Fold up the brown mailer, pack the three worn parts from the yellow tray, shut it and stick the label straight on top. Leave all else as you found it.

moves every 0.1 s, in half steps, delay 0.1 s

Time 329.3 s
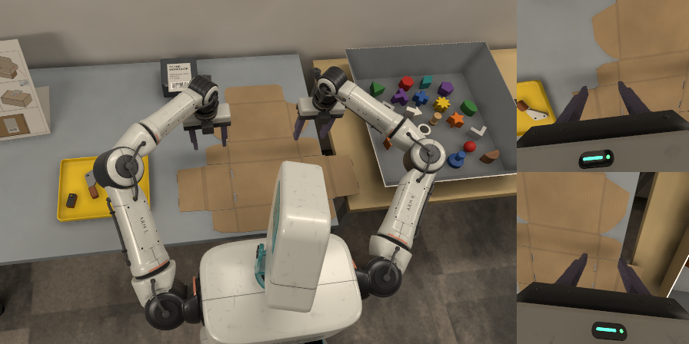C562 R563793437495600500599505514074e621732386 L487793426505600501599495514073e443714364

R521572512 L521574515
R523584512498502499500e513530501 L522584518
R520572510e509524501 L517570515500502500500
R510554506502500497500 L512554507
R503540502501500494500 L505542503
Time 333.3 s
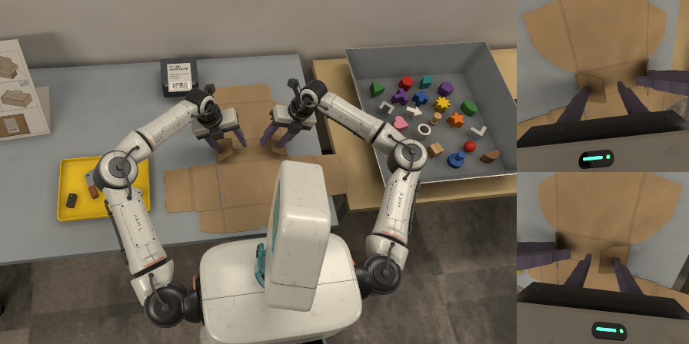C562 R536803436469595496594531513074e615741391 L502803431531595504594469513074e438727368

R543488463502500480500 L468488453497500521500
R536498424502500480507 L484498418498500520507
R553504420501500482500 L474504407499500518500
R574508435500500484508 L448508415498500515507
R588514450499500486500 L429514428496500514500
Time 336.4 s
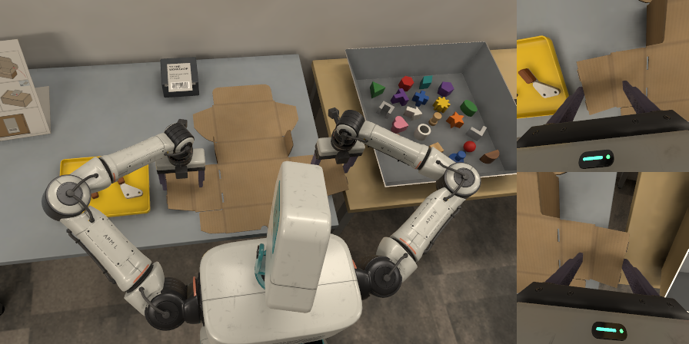C562 R578804414500600500599500513095e641737373 L469804398499600499599501514094e417719348

R450458494498500515500 L550458506503500483500
R448464494498500515500e487482506 L554464507502500485500
R448468494 L556470508
R480474498501500503500 L524478503
R538488506501500498500 L464490495500500500500
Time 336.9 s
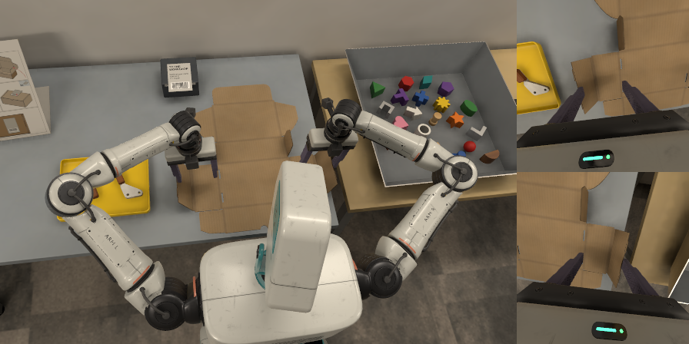C562 R567793412492600499599508514093e637732376 L481793400508600501599492514092e420716349

R554498488501500498493 L453502474502500501494e467502462
R522510448 L493512445
R493518421500500500487 L530518427499500502488
R481524419 L542524425
R476532423499500497495e502498497 L545532432499500502494
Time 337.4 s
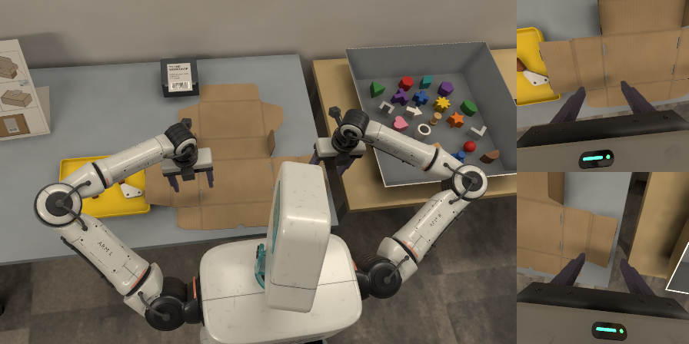C562 R572796401493600500599507514080e645735369 L479796388506600501599493514080e416715343

R472542425e495496504 L546540439
R474552442499500497500 L540552452499502502500
R480562467 L528562472
R488550486 L516550489
R494524494 L507524497
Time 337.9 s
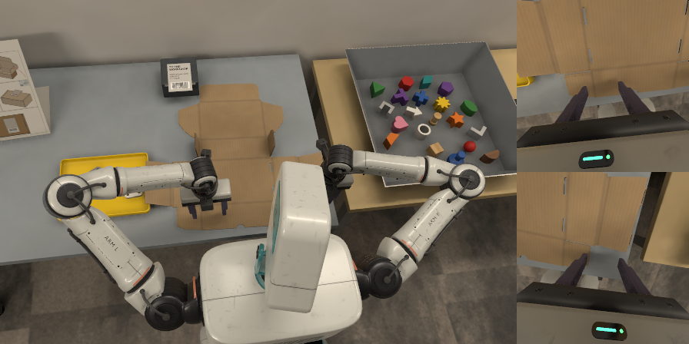C562 R566809386495600500599505514075e642736372 L489809375505600501599495514074e421715349

hold
hold
hold
hold
R463500499500502500500 L461500507500502500500e473506475
R428500496500506500500 L424500511500506500500
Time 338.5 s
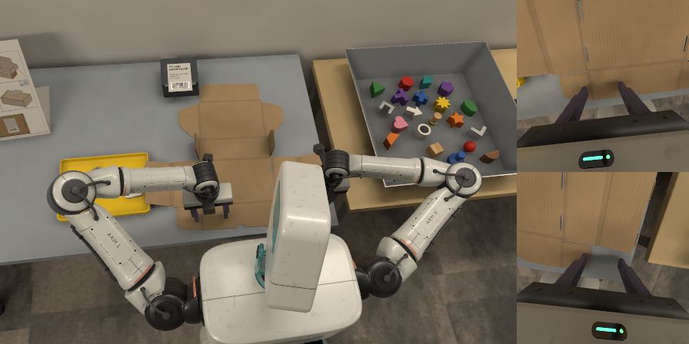C562 R563811386495600500599505513075e640736375 L487810376505600501599495513074e419716347

R418500493500508500500 L417500511500506500500
R432502492500506500500 L431502510500506500500
R461514495 L461514507
R484524500 L487524502
R495520501 L504518500e503512514
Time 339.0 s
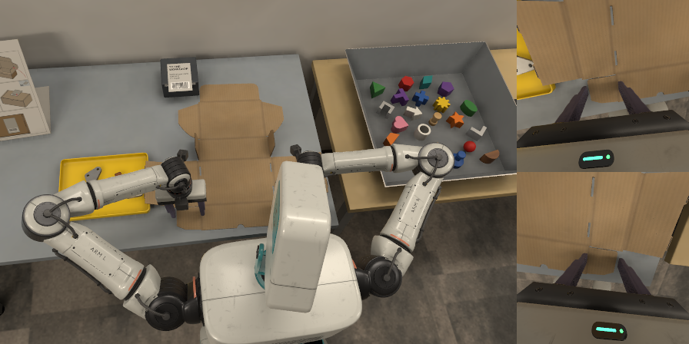C562 R548812384496600500600504509075e625735385 L472812378506600500599494509074e408723338

R491508499 L512506500e502514515
R489504498 L512502500500500500500e504508512
R489504498499500502500 L509502501499500502500e506500510
R489500498501500494500 L509500501500500507500
R491498499501500487500e457478514 L511496502499500513500
